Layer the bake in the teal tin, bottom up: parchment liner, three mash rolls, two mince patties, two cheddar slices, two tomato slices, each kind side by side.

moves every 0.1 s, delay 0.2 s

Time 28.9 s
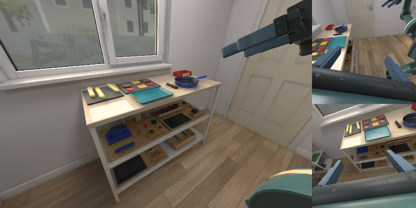C529 R546504317446545571581505559110e624537276 L414513296583526548540532414110e371562228 E479529

hold
R500498500 L500498500
R500491500e500492500 L500492500e500492500
R500483500e500483500 L500483500e500483500
R500477500e501476498 L500476500e500477501
R500474500e501472495 L500473500e500475502
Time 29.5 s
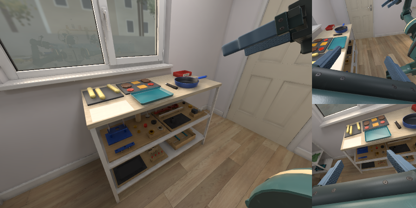C529 R546503317446545571581505559110e625537275 L414512296584526548540532414110e371563229 E479529

R500475500e501474497 L500475500e500476501
R500475500e500475499 L500476500e500476500
R500476500e500477500 L500477500e500477500
R500478500e500478501 L500477500e500478500
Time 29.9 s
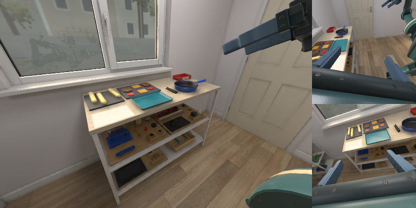C529 R546503317446546571581505559110e625536274 L414511296584526548540532414110e371562229 E479529

R500480500e499481503 L500479500e500479499
R500484500e498486507 L500484500e500482497
R500492500e499493506 L500492500e500490496
hold
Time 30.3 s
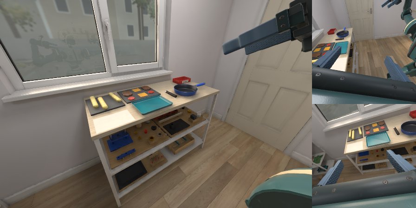C529 R546503317446545571581505559110e625536274 L414512296583526548540532414110e371562229 E479529

hold
L500500500
hold
hold
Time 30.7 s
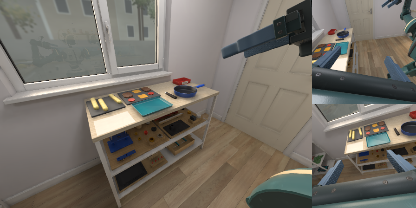C529 R546504317446545571581505559110e624537276 L414513296583526549540532414110e371562228 E479529

B500499500
B501497501
B503494502
B504492504
B505489505
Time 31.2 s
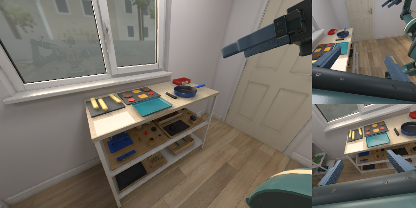C529 R546504317446545571581505559110e624537276 L414513296583526548540532414110e371562228 E479529

B506487506
B508484506
B509482507
B510479509
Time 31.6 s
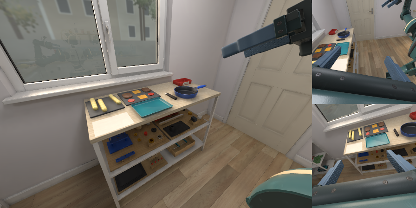C529 R546504317446545571581505559110e624537275 L414513296583526548540532414110e370562228 E479529

B511477510
B512475510
B513473511
B514471512
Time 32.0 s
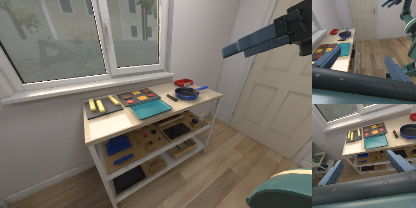C529 R546504317446545571581505559110e624537274 L414513296583526548540532414110e370562228 E479529

B515469513
B515467514
B516466515
B517464515
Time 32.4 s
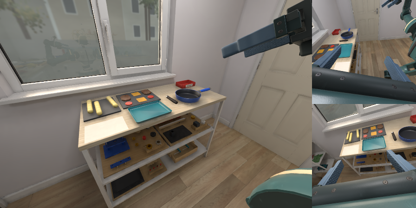C529 R546504317446545571581505559110e623537274 L414513296583526548540532414110e370562228 E479529

B518463515
B518462516
B519461516
B519460517
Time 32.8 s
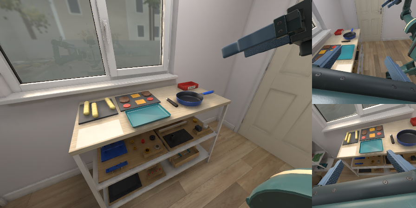C529 R546504317446545571581505559110e623537274 L414513296583526548540532414110e370562228 E479529

B520459517
B520459517
B520459517
B520458518
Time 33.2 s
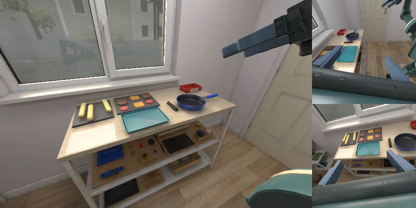C529 R546504317446545571581505559110e623537273 L414513296583526548540532414110e369562227 E479529

B520458518
B520458517
B520459517
B520460517
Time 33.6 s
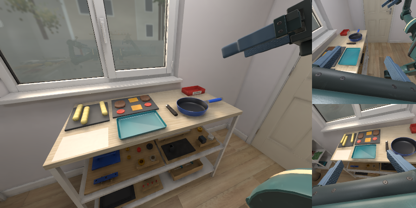C529 R546504317446545571581505559110e623537273 L414513296583526548540532414110e369562228 E479529

B520460517
B519460517
B519461516
B518462515
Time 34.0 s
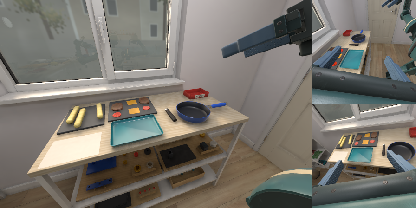C529 R546504317446545571581505559110e623537273 L414513296583526548540532414110e370562228 E479529

B517463515
B517465515
B516467514
B515469513
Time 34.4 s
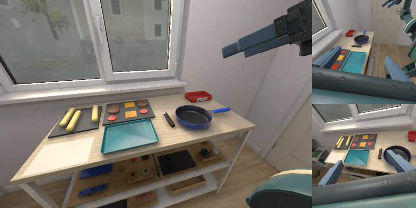C529 R546504317446546571581505559110e623537274 L414513296583526548540532414110e370562228 E479529

B514470513
B514472512
B513473511
B512475510
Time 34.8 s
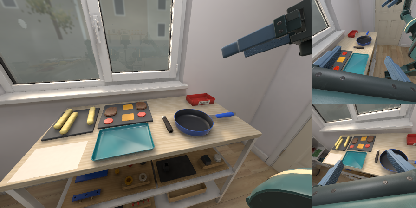C529 R546504317446545571581505559110e623537274 L414513296583526548540532414110e370562228 E479529

B510478509
B509481508
B508483507
B507485506
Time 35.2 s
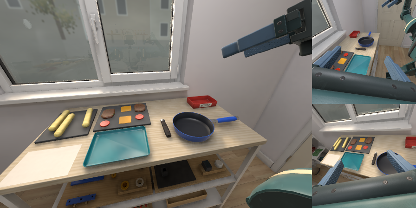C529 R546504317446545571581505559110e624537275 L414513296583526548540532414110e370562228 E479529

B506487505
B505490504
B503493503
B502496502
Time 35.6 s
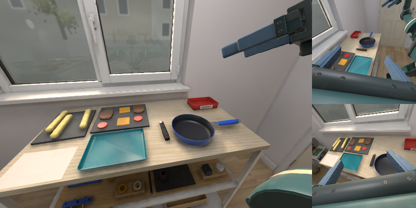C529 R546504317446545571581505559110e624537275 L414513296583526548540532414110e370562228 E479529

hold
hold
hold
hold
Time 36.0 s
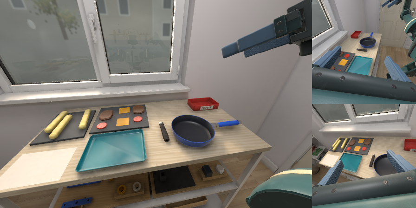C529 R546504317446545571581505559110e624537276 L414513296583526548540532414110e371562228 E479529

hold
E501500
E515500
E542500
E577500
E609500
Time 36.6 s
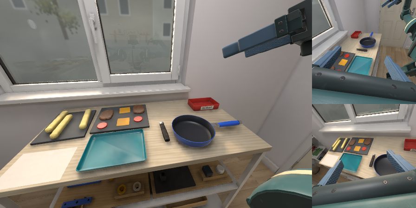C529 R547504317446545571581505558110e625537274 L414513297584526548539532414110e371562230 E480529

E629500
E634500
E622500
E596500
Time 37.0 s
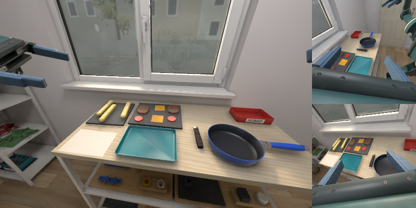C529 R578504293477545586597505524110e634537224 L447513323596526513504532405110e382562277 E502529

E560500
hold
hold
hold
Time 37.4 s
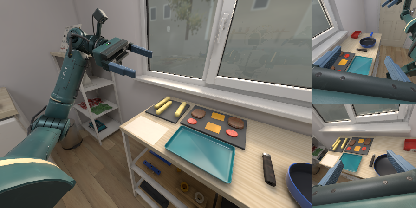C529 R599504252516545588598505479110e621537166 L495513336592526470463532413110e416562323 E527529

hold
hold
hold
L501508505498496502460
L501517511497491505460
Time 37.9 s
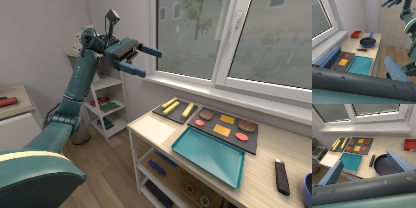C529 R600504248520545587597505475110e618537161 L499513336591526467459532414110e420562326 E530529

L501525515495486507460
L501528517494484507460
L501531518494483508460
L501531519494483508462
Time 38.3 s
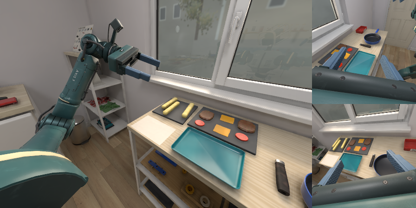C529 R600504248520545587597505475110e618537161 L500521341592531478470525408082e416563324 E530529

L501531518494484508500
L500531518494484509500
L500531518494483509500
L500531518494483508500
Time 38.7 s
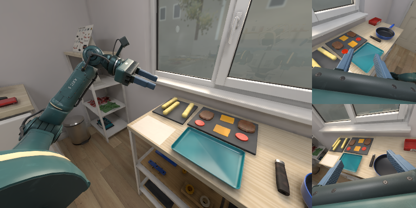C529 R600504248520545587597505475110e618537161 L500534349591541497491514401046e407564318 E530529

L500531518494483508500
L499531518494484508500
L499530517494484508500
L499531518494483509500
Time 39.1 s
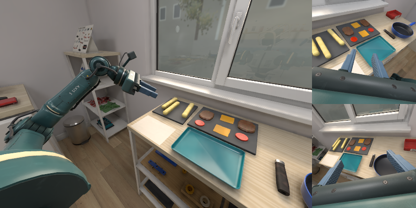C529 R600504248520545587597505475110e618537161 L500547356584552515514505401040e403562315 E530529

L499531518494483509500
L499531517494484508500
L498531516494484508500
L498530516494483508500
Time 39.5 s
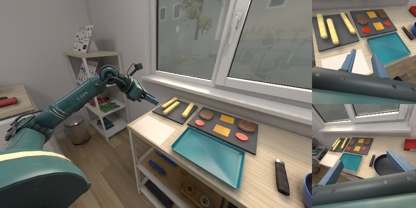C529 R600504248520545587597505475110e618537161 L499560364572564528537500407040e403561315 E530529

L498531517494483509500
L498533517494483509500
L498538516494483508500
L498543515495484508500
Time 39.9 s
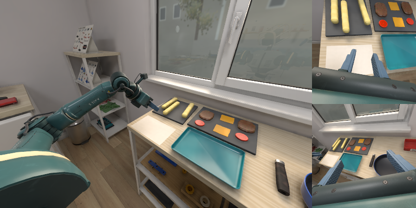C529 R600504248520545587597505475110e618537161 L499572371555574538558498418040e407564318 E530529

L498545512496487506500
L499542508497491504500
L499534504498495503500
L500523502
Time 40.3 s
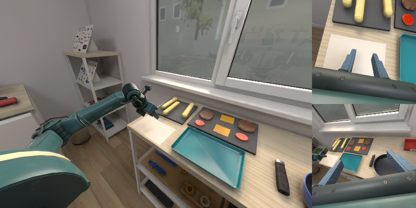C529 R600504248520545587597505475110e618537161 L498590376539582542574500432040e413569320 E530529

L500512500
L500504500
hold
hold
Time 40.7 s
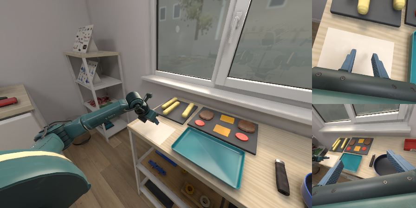C529 R600504248520545587597505475110e618537161 L498599377536583542575500434040e414572319 E530529

hold
L500500500
L499502500
L499504500
L498505501
L498505501
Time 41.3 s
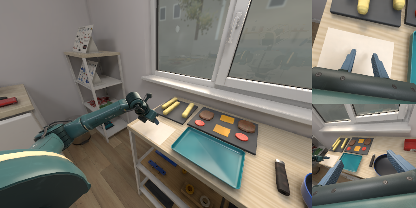C529 R600504248520545587597505475110e618537161 L497599377536583542575500434040e414572319 E530529

L498505500
L498505500
L499505500
L499505501
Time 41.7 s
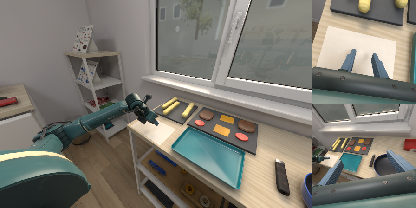C529 R600504248520545587597505475110e618537161 L497601377536583542575500434040e413572319 E530529

L499505501
L498505501500500499500
L498505501
L498504500
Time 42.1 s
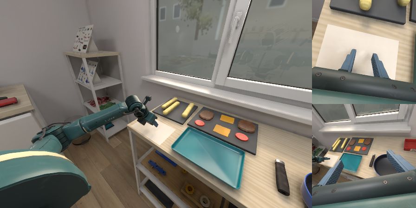C529 R600504248520545587597505475110e618537161 L496603378536583542575500434040e412573318 E530529

L499505500
L499505500
L499505501
L499505500
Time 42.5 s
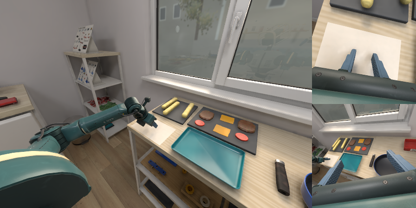C529 R600504248520545587597505475110e618537161 L495605378537583542575500434040e411573317 E530529

L500506500
L500506500
L500506500
L500506500
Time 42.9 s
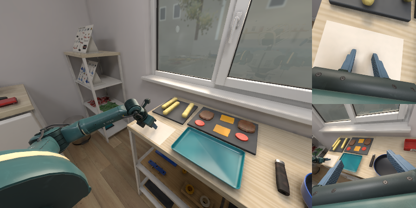C529 R600504248520545587597505475110e618537161 L495607378537583542575500434040e411574317 E530529

L500500500
hold
hold
hold
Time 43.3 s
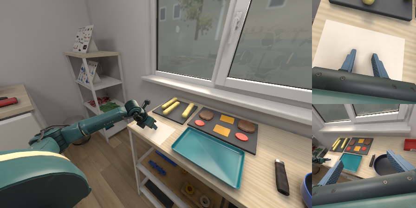C529 R600504248520545587597505475110e618537162 L495608378537583543575500434040e411574317 E530529

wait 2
L500504500
L500506499499500500460
L500507499
hold
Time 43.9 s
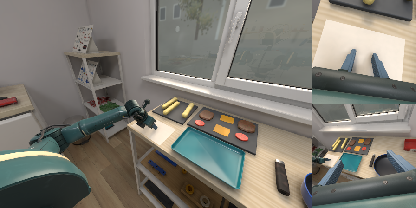C529 R600504248520545587597505475110e618537162 L495608378537582543575500434040e411574317 E530529

hold
hold
hold
hold
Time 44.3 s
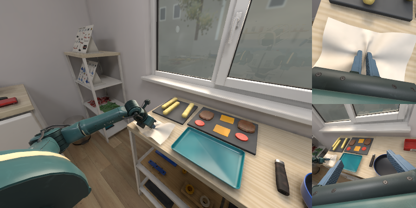C529 R600504248520545587597505475110e618537162 L495608378537582543575500434007e411574317 E530529

hold
L499507500499500501500
hold
hold
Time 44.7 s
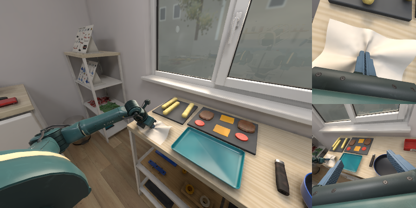C529 R600504248520545587597505475110e618537162 L495608378538582543575500434001e411574317 E530529

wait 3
L499497500
L499485500
L500468501
L500457500
L502453498
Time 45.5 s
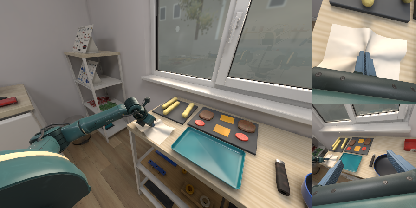C529 R600504248520545587597505475110e618537161 L495604378537583542575500434001e411573317 E530529

L506455496
L518463488
L530473480
L540486473
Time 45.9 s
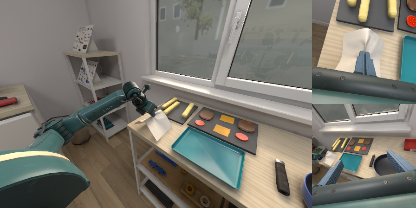C529 R600504248520545587597505475110e618537161 L497585377537583542576499434001e414569321 E530529

L545494470
L548500468
L548500468
L548500468
